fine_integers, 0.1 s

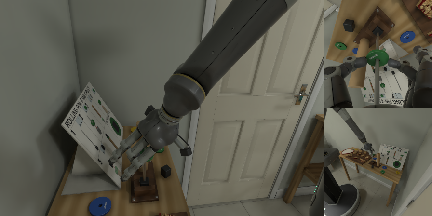R 557 229 162, 46 5 -89, -7 100 2, 47, tips 0 -37 159, 30 94 176, 0 33 161, -30 96 176. Camera 192 526 526, 65 -64 -41, -69 -73 5
55706,22903,16200,-921,26581,438,4676,0,-3725,15917,3034,9440,17607,0,3280,16068,-3034,9554,17616

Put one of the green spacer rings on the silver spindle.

55700,22823,11891,-1043,26494,437,3195,0,-3149,15705,3034,9450,17599,0,2431,15774,-3034,9516,17633
